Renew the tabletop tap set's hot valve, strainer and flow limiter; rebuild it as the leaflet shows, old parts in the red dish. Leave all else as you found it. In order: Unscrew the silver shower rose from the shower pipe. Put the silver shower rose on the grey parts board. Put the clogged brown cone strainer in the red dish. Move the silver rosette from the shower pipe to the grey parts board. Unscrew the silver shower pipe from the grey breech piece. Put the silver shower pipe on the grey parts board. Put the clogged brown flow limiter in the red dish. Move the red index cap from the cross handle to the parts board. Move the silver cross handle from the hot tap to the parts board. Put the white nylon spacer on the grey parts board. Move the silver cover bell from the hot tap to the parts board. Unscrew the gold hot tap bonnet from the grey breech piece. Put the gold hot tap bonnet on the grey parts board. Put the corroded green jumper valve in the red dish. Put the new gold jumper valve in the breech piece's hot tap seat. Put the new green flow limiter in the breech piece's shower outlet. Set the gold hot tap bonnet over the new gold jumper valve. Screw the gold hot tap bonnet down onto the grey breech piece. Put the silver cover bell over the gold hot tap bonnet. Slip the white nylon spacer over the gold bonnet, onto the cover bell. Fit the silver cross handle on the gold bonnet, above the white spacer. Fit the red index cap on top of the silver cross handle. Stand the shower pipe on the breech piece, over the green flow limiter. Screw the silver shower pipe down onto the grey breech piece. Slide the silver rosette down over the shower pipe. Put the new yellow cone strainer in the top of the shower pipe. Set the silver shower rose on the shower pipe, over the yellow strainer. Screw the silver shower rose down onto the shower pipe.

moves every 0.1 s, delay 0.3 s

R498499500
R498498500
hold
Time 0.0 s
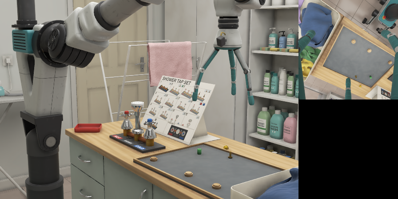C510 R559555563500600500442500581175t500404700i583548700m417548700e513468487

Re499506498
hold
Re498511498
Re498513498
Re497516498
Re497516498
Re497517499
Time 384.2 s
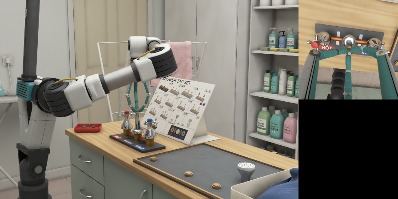C510 R487597720500600500518500402011t500492699i512506700m488507699e510535635

Ri503502500m497501500
Rt500496500
R499497500
R499491500
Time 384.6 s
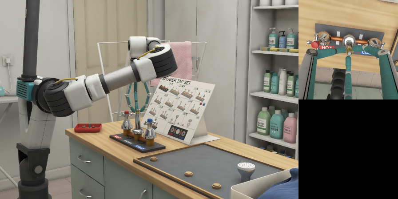C510 R487597720500600500518500402023t500484699i516509700m484510699e510535635

R499485500
R498480501
R500480499t500495500i504502500m496503500
R503486494500499499500t500490500i509505500m491505500
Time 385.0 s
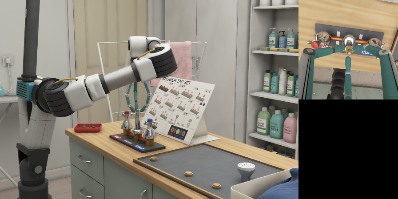C510 R487597720500600500518500402026t500481699i517510700m483510699e510534635

R510492485500497499500t500485500i513508500m487508500
R520496472500494500500t500484500i514508500m486508500
R530498459500492500500t500490500
R539499447499489500500e503514442
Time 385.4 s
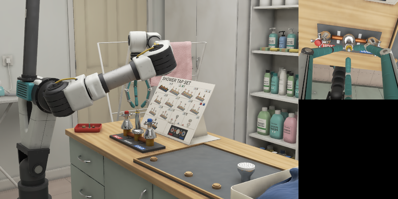C510 R488591719500600500518500402036t500475699i521512700m479512699e510532634

R545499439499488500500
R548499435499487500500
R549499433500487500500
R550499433500487500500
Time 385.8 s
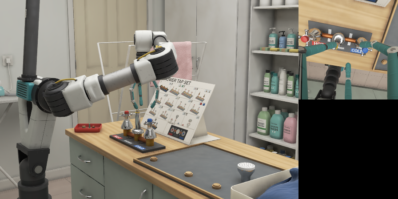C510 R496590709500600500525500403067t500460699i534520700m465520699e511535623

R549499433500487499500e487519441
R549499433499487499500e485517446
R549500433499487499500e483515450
R549504433499487499500
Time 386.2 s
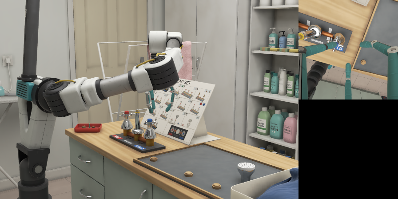C510 R512590688499600501538501408067t500460699i535520700m465520699e509541602

R549509433499486500500
R549513433499486499500
R549516433499486499500
R549517433500487499500
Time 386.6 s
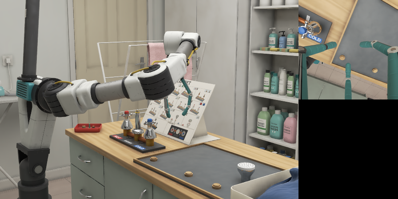C510 R527591667500600501551501414067t500460699i535520700m465520699e504546586

R549517433500487499500
R549517433500487499500
R549517433499486499500e489508485
R549517433499486499500
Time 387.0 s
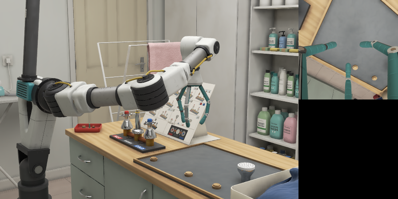C510 R543595646500600500563500423067t500460699i535520700m465520699e499553575

R550517432499486499500
R550517433499487499500
R548517434499487499500
R544517439499488499500
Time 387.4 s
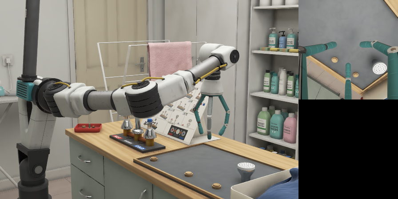C510 R559601625499600501574501432067t500460699i535520700m465520699e495556569

R537516448499490499500
R528515461499492499500
R518512475
R509507487499497498500
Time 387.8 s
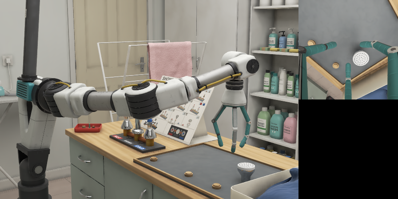C510 R573606607499600501582501442067t500460699i535520700m465520699e495557569

hold
hold
hold
hold
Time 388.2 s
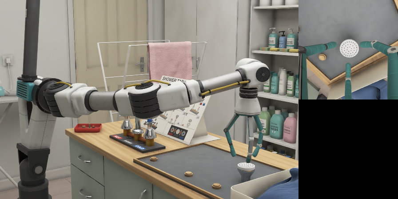C510 R582612594499600500586501449067t500460699i535520700m465520699e497557571

R498505500
R498513500
R498522500
R498526501t500503500i497499500m502499500
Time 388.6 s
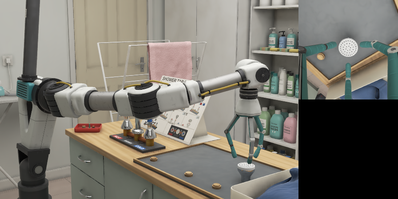C510 R583612593500600500586500450067t500460699i535520700m465520699e497557571

R499522501t500505500i496497500m504498500
R498515501t500505500i496497500m504498500
R498507501501500500500t500505500i496497500m504498500
Rt500505500i495498500m504498500
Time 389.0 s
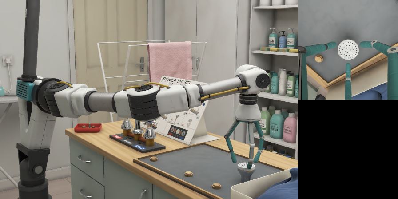C510 R583618593500600499586500450066t500461699i534520700m465520699e496559570

R498500500t500505500i495498500m504497500
Rt500499500i499500500m504497500
Rt500507499i491495498m509495498
Rt500515496i482489495m517490495
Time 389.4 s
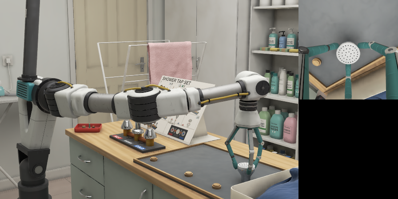C510 R583622593500600500586500450055t500467700i529517700m470517700e496561569

Rt500522494i474485491m524486492
hold
R498498500t500519495
R498495500m524486492
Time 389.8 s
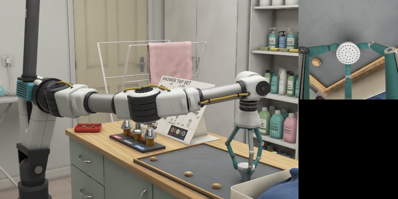C510 R583622593500600500586500450052t500468700i528516700m472516699e496561569

R498491500i476484492
R498483501
R497476502500499500500
R494470506500498500500e504489505
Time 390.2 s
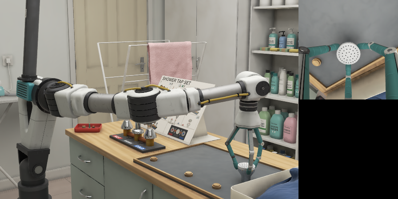C510 R583622593500600500586500450050t500469699i527516699m472516699e496561569

R489466513500496500500
R480465525500491500500
R470465537499487500500
R460465550500483500500
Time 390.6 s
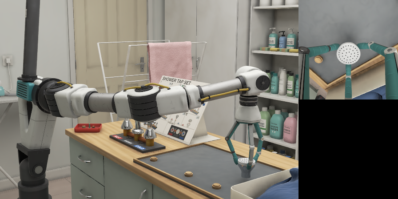C510 R582617593500600500587500450050t500469699i527516699m472516699e496559570

R453465559500480500500
R448465564500478500500
R447465566500477501500
R446466566500477501500e506489511
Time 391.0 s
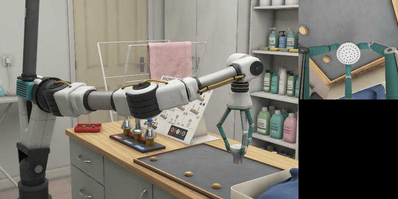C510 R576606603500600500592500461050t500469699i527516699m472516699e495557569

R447466567500477501500e508485515
R446466567500477501500
R446466567500476501500
R447469566500476501500
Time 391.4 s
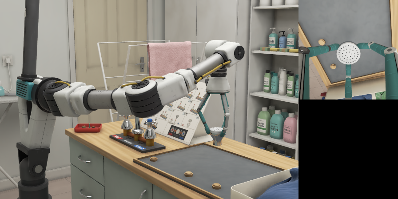C510 R560596623501600500599499484050t500469699i527516699m472516699e496555570

R447473566500476501500
R447481566501477501500
R447489566501477501500e514486533
R446495566501477501500e514486537
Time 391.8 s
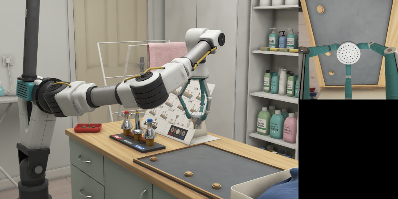C510 R544586644501600499600499509050t500469699i527516699m473516699e500549577

R446498566500477501500e512482538
R446498567500477500500e510477542
R447499567500477500500e509477546
R447498567501477500500e508479550
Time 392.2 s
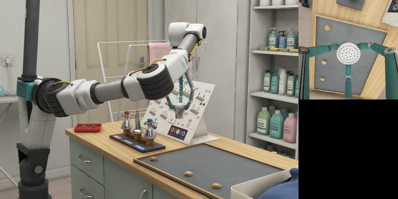C510 R529582665500600500594500534050t500469699i527516699m473517699e504544588

R446499566501477501500
R447499566501477501500
R447499565501477501500
R450498561501478500500e501489558
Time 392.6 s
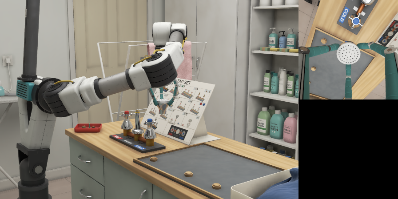C510 R513582686501600499583500556050t500469699i527516699m473517699e508536603

R455498555500481500500e498490554
R465498542500485500500e497493542
R475499530500490500500e498497528
R486499516501494500500
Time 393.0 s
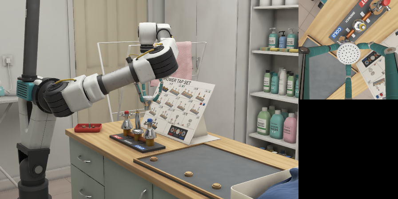C510 R497582707500600500567500575050t500469699i527516699m473517699e510532623

hold
R496498502
hold
hold
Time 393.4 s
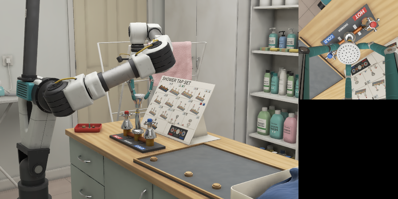C510 R488582718500600499556500583050t500469699i527516699m473517699e508529635

R498503501
R498507501
R498512501
R499514501m523485492
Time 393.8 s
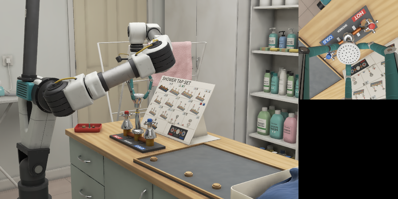C510 R488582719500600500555500584050t500469699i527516699m473516699e508529635

R498514500
R498513500
R498511500
R498508500
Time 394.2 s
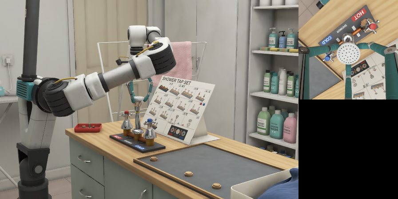C510 R488585719500600500555500584050t500469699i527516699m472516699e509531635

hold
hold
hold
hold
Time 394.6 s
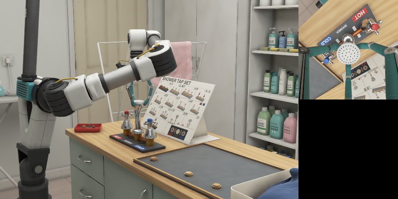C510 R488589719500600500555500584050t500469699i527516699m472516699e510533635

hold
hold
R498500500
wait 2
R498500500500514500500
R498500500500530500500e498495498
R498500500500550500500
R498500500500564500500e496489495
R498500501500573500500
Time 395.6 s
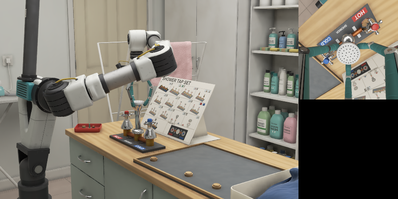C510 R487590719500600500555500583050t500469699i527516699m472516699e510533635

R498500500500576501500e494486495
R498500500500578500500
R498499500500578500500
R498500500500578500500e493484494
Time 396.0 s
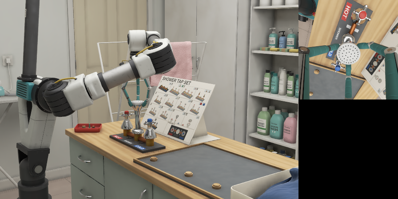C510 R487590719500600500593500536050t500469699i528516699m473517699e509530634

R498500500500578500500
R498499500500578500500
R498500500500579500500e492484496
R498499500500579500500t500518496i474486492m521484493
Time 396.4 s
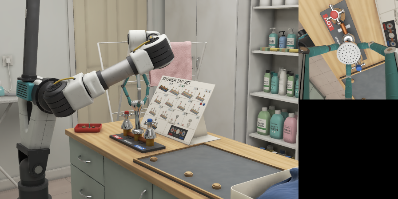C510 R487590719500600500589500455050t500469699i528515699m473517699e507525633

R498499500500579500500e490482495
R498499500500578500500
R498500500500578500500e489482496
R498500500500578500500
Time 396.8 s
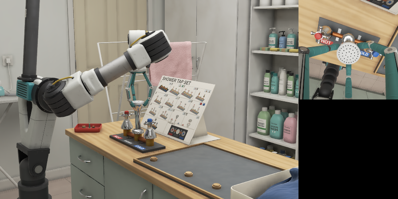C510 R488590719500600500526500403050t500469699i528515699m473516699e504519632

R498500500500578500500e487481497
R498499500500578500500
R498499500500579500500
R498499500500579500500
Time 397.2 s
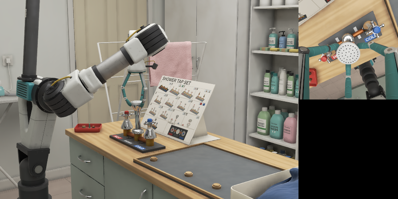C510 R488590719500600500445500416050t500468699i528515699m473516699e500513631

R498500500500579500500e492490499
R498500500500578500500e499498499
R498500500500577500500
R498499500500569500500
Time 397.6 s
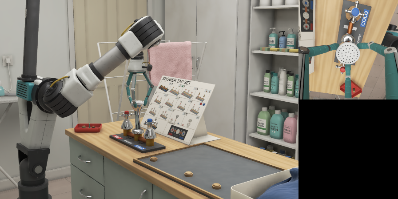C510 R488590719500600500401500485050t500468699i527515699m472515699e496507631

R498500500500559500500t500515497i482489495m518490495
R498500500500539500500t500505499i494496499m506496499
R498500500500522500500t500499500i501500500m500500501
Rt500498500i501500500m499500500
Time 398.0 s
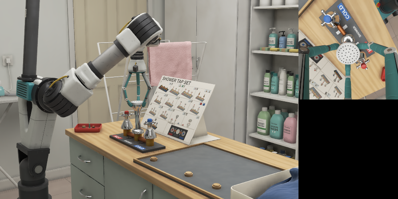C510 R488590719500600500422500562050t500468699i527515699m472515699e494505631

Rt500498500i502501500m499500500
Rt500498500i502501500m499500499
Rt500495500i505503500m496502500
Rm496503500
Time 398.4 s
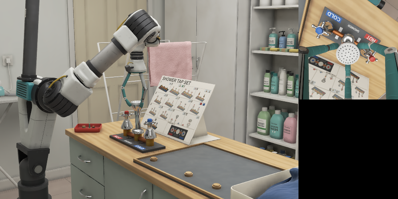C510 R487590719500600500447500585054t500466699i528516699m470516700e492502631

hold
R499499501500496500500m499501500
R499499501500479500500i501501500
R499499500500458500500
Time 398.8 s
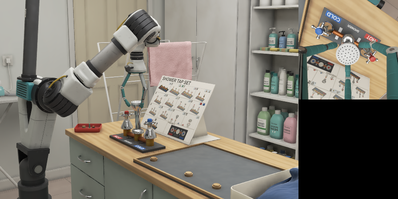C510 R487590719500600500448500585063t500462699i533518699m466518699e492502631

R499499500500439500500
R499499500500429500500
R499499500500424500500e517523499
R498499500500422500500m500501500
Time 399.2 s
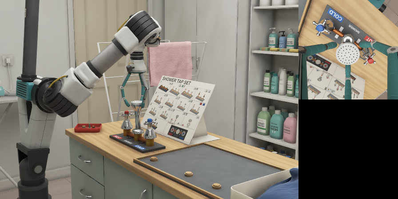C510 R487590719500600500434500575066t500461699i534519699m466519699e493504631

R498498501501421500500
R498498501501421500500e514521500
R499499500500421500500
R499499500500421499500
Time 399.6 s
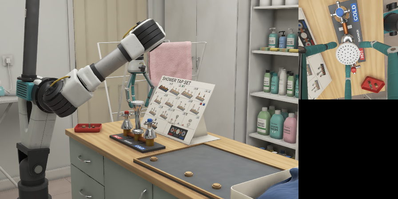C510 R487590719500600500400500507066t500461699i534519699m466519699e499511631

R498499500500421499500e512521501
R498499500500421500500
R498499500500421500500e510519501
R498499500500421500500
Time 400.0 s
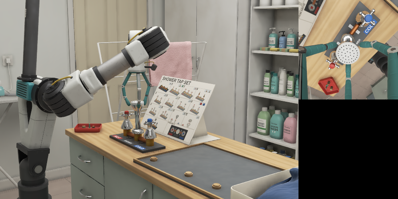C510 R487590719500600500429500429066t500461699i534519699m466520699e503517632

R499499501500421500500
R498499500500421500500e508517501
R499499501500421500500
R498499500500421500500
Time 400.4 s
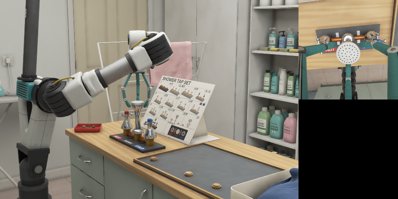C510 R487590719500600500506500400066t500461699i534519699m466520699e506523632

R498499500500421500500e507517502
R498499500500421500500
R499499500500421500500
R499499500500424500500t500502500i498499500m502499500e505514502
